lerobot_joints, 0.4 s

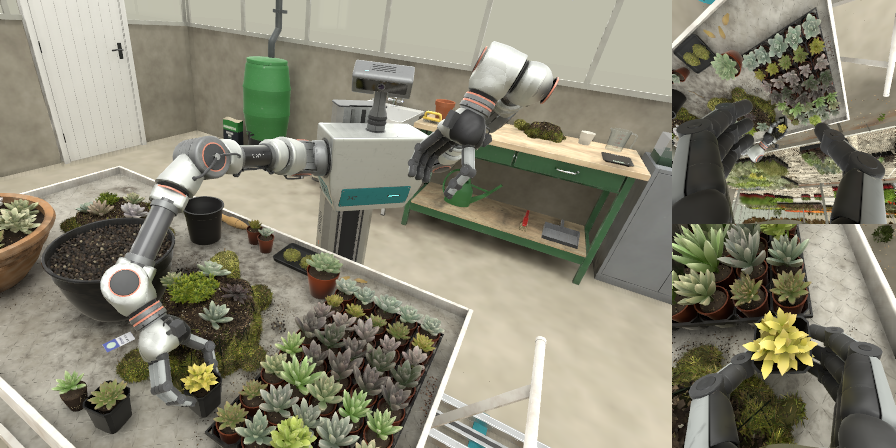R joints -61 127 -2 60 32 54 159, 680 -595 68, 53 48 -69, 67 -74 0, 50, tips 0 -36 145, 23 35 147, 0 32 147, -23 30 146. L joints 133 -6 -126 37 -19 88 48, 589 -113 429, 6 -37 -93, 99 17 0, 71, tips 0 45 145, 23 -44 147, 0 -44 147, -23 -44 147. Torso joints 619. Base. Camera 1178 -550 703, -81 32 -49, 31 94 10
{"right_j1.pos": -60.6, "right_j2.pos": 127.4, "right_j3.pos": -2.4, "right_j4.pos": 60.1, "right_j5.pos": 31.8, "right_j6.pos": 54.3, "right_j7.pos": 158.6, "right_grip.pos": 40, "right_thumb_x.pos": 0.0, "right_thumb_y.pos": -35.5, "right_thumb_z.pos": 144.5, "right_index_x.pos": 23.0, "right_index_y.pos": 34.6, "right_index_z.pos": 146.8, "right_middle_x.pos": 0.0, "right_middle_y.pos": 32.2, "right_middle_z.pos": 146.7, "right_ring_x.pos": -23.0, "right_ring_y.pos": 30.1, "right_ring_z.pos": 146.4, "left_j1.pos": 133.2, "left_j2.pos": -6.4, "left_j3.pos": -126.2, "left_j4.pos": 37.5, "left_j5.pos": -19.0, "left_j6.pos": 87.6, "left_j7.pos": 47.9, "left_grip.pos": 57, "left_thumb_x.pos": 0.0, "left_thumb_y.pos": 45.3, "left_thumb_z.pos": 145.0, "left_index_x.pos": 23.0, "left_index_y.pos": -43.8, "left_index_z.pos": 146.6, "left_middle_x.pos": 0.0, "left_middle_y.pos": -43.8, "left_middle_z.pos": 146.6, "left_ring_x.pos": -23.0, "left_ring_y.pos": -43.8, "left_ring_z.pos": 146.6, "t1.pos": 618.8, "forward.pos": 0.0, "left.pos": 0.0, "turn_left.pos": 0.0}

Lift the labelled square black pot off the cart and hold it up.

{"right_j1.pos": -48.5, "right_j2.pos": 130.2, "right_j3.pos": -9.3, "right_j4.pos": 60.0, "right_j5.pos": 27.8, "right_j6.pos": 59.6, "right_j7.pos": 166.6, "right_grip.pos": 28, "right_thumb_x.pos": 0.0, "right_thumb_y.pos": -24.8, "right_thumb_z.pos": 142.9, "right_index_x.pos": 23.0, "right_index_y.pos": 27.2, "right_index_z.pos": 145.8, "right_middle_x.pos": 0.0, "right_middle_y.pos": 25.9, "right_middle_z.pos": 145.6, "right_ring_x.pos": -23.0, "right_ring_y.pos": 26.1, "right_ring_z.pos": 146.0, "left_j1.pos": 133.2, "left_j2.pos": -6.4, "left_j3.pos": -126.2, "left_j4.pos": 37.7, "left_j5.pos": -19.0, "left_j6.pos": 87.5, "left_j7.pos": 47.9, "left_grip.pos": 57, "left_thumb_x.pos": 0.0, "left_thumb_y.pos": 45.7, "left_thumb_z.pos": 145.0, "left_index_x.pos": 23.0, "left_index_y.pos": -44.4, "left_index_z.pos": 146.6, "left_middle_x.pos": 0.0, "left_middle_y.pos": -44.4, "left_middle_z.pos": 146.6, "left_ring_x.pos": -23.0, "left_ring_y.pos": -44.3, "left_ring_z.pos": 146.6, "t1.pos": 618.9, "forward.pos": 0.0, "left.pos": 0.0, "turn_left.pos": 0.0}
